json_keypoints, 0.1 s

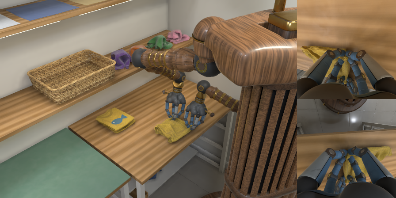R 453 108 23, -6 24 -97, 31 93 21, 8, tips 0 -10 178, 15 2 179, 0 18 180, -13 0 178. L 590 179 23, -17 19 -97, 94 -26 -21, 8, tips 0 9 179, 14 -3 180, 0 -19 179, -14 1 179. Base. Camera -841 788 1196, 80 -24 -55, -31 -95 -3
{"right": {"points": [460.9, 78.4, 139.3, 449.1, 94.6, 20.2, 457.6, 120.5, 26.2], "thumb": [0.0, -10.0, 177.7], "index": [15.5, 2.2, 178.6], "middle": [-0.2, 17.5, 179.7], "ring": [-13.3, -0.3, 177.9]}, "left": {"points": [610.4, 156.8, 139.1, 603.6, 175.7, 20.0, 576.9, 183.0, 26.0], "thumb": [0.0, 9.4, 179.1], "index": [13.8, -3.1, 179.9], "middle": [-0.2, -18.5, 178.7], "ring": [-13.9, 0.9, 178.8]}, "base": [0.0, 0.0, 0.000]}

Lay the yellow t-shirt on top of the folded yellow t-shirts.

{"right": {"points": [460.2, 78.1, 137.5, 449.2, 97.4, 19.1, 455.3, 116.1, 23.3], "thumb": [0.0, 19.3, 155.8], "index": [-28.1, 0.0, 143.3], "middle": [0.3, -28.0, 142.5], "ring": [28.4, 0.0, 143.6]}, "left": {"points": [610.8, 157.6, 136.7, 600.6, 177.6, 18.4, 581.7, 182.8, 22.6], "thumb": [0.0, -22.4, 155.3], "index": [-34.1, 0.3, 140.7], "middle": [-0.2, 25.1, 144.0], "ring": [29.9, 0.3, 142.9]}, "base": [0.0, 0.1, 0.000]}
